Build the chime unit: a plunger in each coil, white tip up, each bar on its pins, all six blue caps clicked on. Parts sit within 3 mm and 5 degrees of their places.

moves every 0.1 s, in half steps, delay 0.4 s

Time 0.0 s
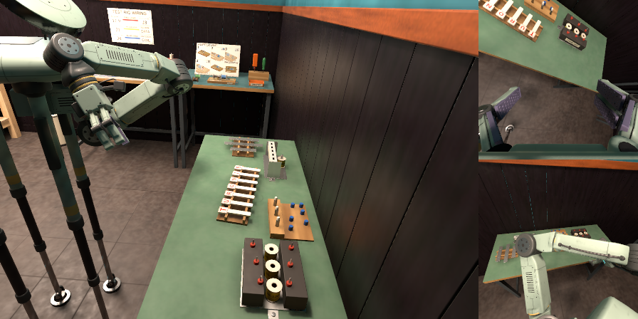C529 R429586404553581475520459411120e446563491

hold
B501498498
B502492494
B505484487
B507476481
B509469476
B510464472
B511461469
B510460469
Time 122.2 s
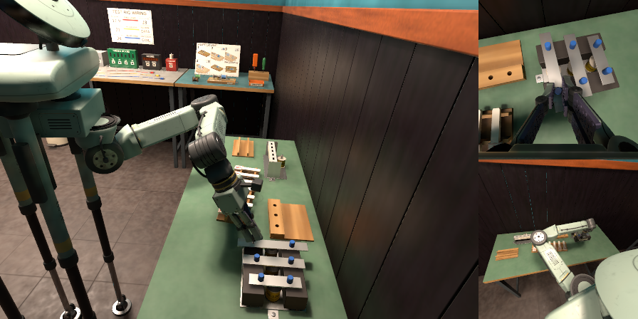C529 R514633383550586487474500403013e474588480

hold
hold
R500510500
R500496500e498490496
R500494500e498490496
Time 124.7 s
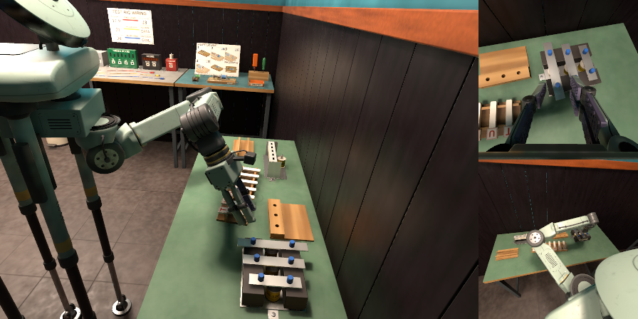C529 R508615385550584480472494404047e469582486

hold
hold
hold
R500500500
hold
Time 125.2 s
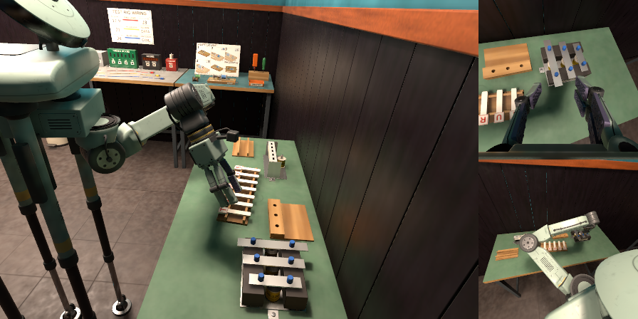C529 R499607390550583474470488405059e464582493

hold
hold
hold
hold
hold
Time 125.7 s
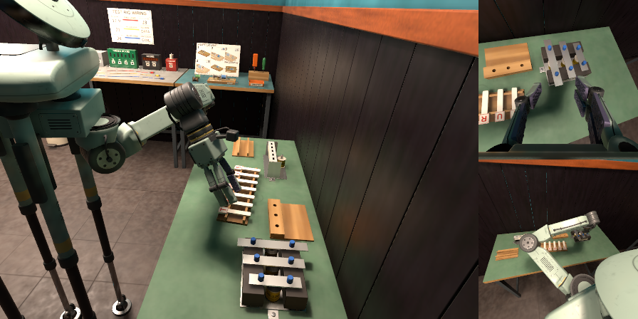C529 R499607390549583474471488405059e464582493

hold
hold
hold
hold
hold
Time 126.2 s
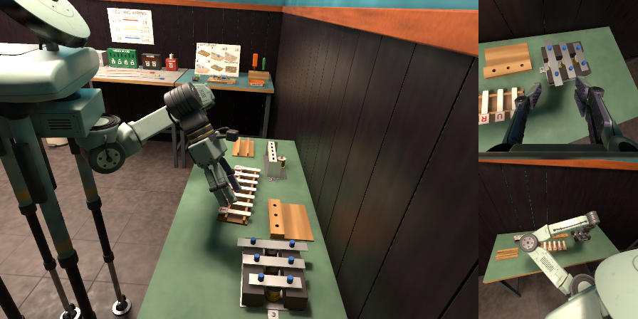C529 R499607390549583474471488405059e464582493

done
